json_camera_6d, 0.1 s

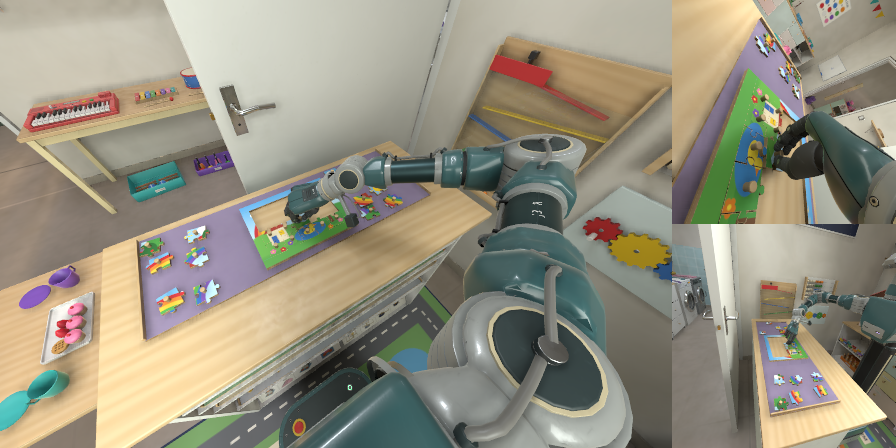R -101 -20 651, -22 34 91, -95 11 -28, 4, tips 15 38 124, 24 56 125, 7 58 126, -10 41 61, -21 40 55. Base. Camera 541, 0 -62 -78
{"arm": {"position": [-0.101, -0.020, 0.651], "rotation": [0.199, 0.933, -0.301, -0.954, 0.114, -0.278], "gripper": 0.004, "thumb": [0.015, 0.038, 0.124], "index": [0.024, 0.056, 0.125], "middle": [0.007, 0.058, 0.126], "ring": [-0.010, 0.041, 0.061], "little": [-0.021, 0.040, 0.055]}, "base": [0.000, 0.000, 0.000]}

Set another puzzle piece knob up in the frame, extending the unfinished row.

{"arm": {"position": [-0.102, -0.020, 0.652], "rotation": [0.199, 0.935, -0.295, -0.953, 0.114, -0.279], "gripper": 0.000, "thumb": [0.015, 0.042, 0.123], "index": [0.023, 0.055, 0.125], "middle": [0.006, 0.055, 0.124], "ring": [-0.010, 0.041, 0.060], "little": [-0.021, 0.040, 0.055]}, "base": [0.000, 0.000, 0.000]}
